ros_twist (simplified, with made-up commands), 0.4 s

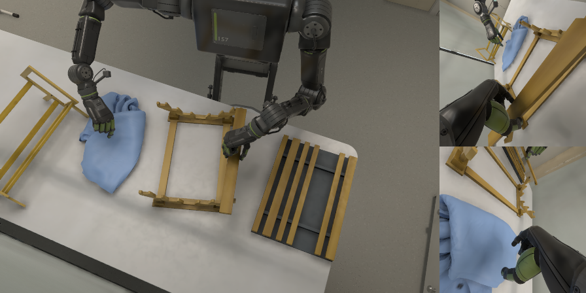R 355 -454 851, 39 -19 -90, 44 90 0, 34, tips 15 13 125, 15 80 125, 6 43 75, -10 40 67, -21 39 60. L 377 46 895, 42 0 -91, -4 100 -2, 22, tips 15 -20 124, 14 -70 125, 6 -45 63, -11 -43 56, -22 -42 51. Base. Camera 889 120 2009, -43 -10 -90, -21 98 -1

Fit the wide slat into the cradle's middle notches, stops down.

right_twist: {linear: {x: -0.001, y: 0.002, z: -0.001}, angular: {x: 0.00, y: 0.00, z: 0.00}}
right_gripper: {position: 0.033}
right_thumb: {thumb_x: 0.000, thumb_y: 0.000, thumb_z: 0.000}
right_index: {index_x: 0.000, index_y: 0.000, index_z: 0.000}
right_middle: {middle_x: 0.000, middle_y: 0.000, middle_z: 0.000}
right_ring: {ring_x: 0.000, ring_y: 0.000, ring_z: 0.000}
right_little: {little_x: 0.000, little_y: 0.000, little_z: 0.000}
left_twist: {linear: {x: -0.027, y: -0.225, z: -0.047}, angular: {x: 0.00, y: 0.00, z: 0.13}}
left_gripper: {position: 0.007}
left_thumb: {thumb_x: 0.000, thumb_y: 0.000, thumb_z: 0.000}
left_index: {index_x: 0.000, index_y: 0.000, index_z: 0.000}
left_middle: {middle_x: 0.000, middle_y: 0.000, middle_z: 0.000}
left_ring: {ring_x: 0.000, ring_y: 0.000, ring_z: 0.000}
left_little: {little_x: 0.000, little_y: 0.000, little_z: 0.000}
cmd_vel: {linear: {x: 0.000, y: 0.000}, angular: {z: 0.000}}
